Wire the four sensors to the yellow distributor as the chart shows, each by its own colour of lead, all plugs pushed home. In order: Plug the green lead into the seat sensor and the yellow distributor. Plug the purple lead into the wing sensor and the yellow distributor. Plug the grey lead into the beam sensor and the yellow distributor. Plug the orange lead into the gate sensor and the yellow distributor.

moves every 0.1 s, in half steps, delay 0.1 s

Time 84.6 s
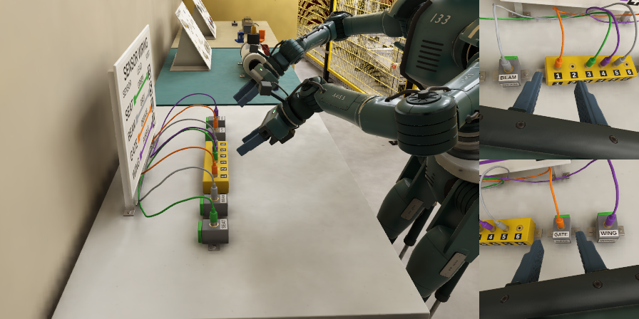C527 R503611566428567482476500597050e588567634 L506609482427566517523500597050e576563405

R523470506 L523470493
R514484504 L514484498
R504494502
hold
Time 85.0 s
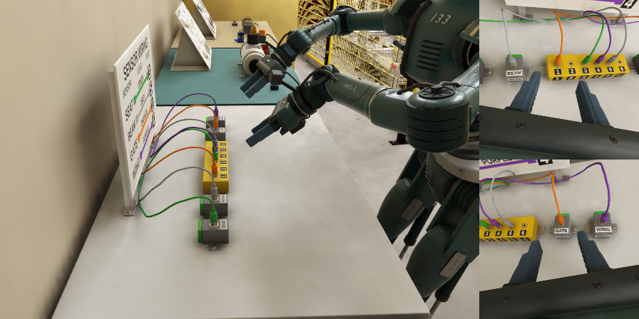C527 R508606567428567482476500597050e592563638 L510604481427566517523500597050e578560402

hold
hold
hold
hold
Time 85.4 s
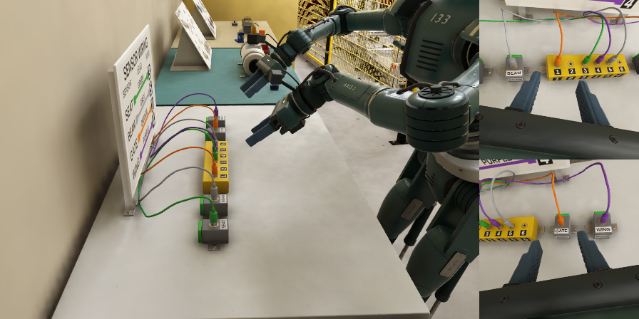C527 R508606567428567482476500597050e592563637 L510604481427566517523500597050e578560402

hold
hold
hold
hold
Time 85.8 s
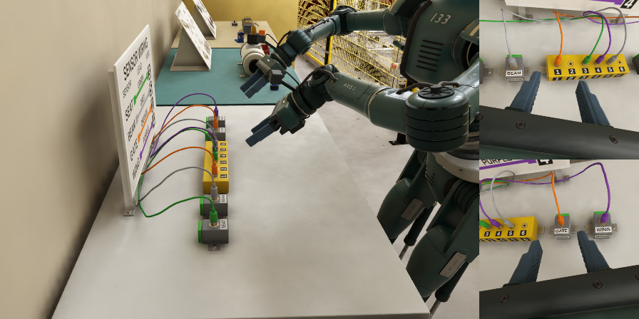C527 R508606567428567482476500597050e592563637 L510604481427566517523500597050e578560402

done
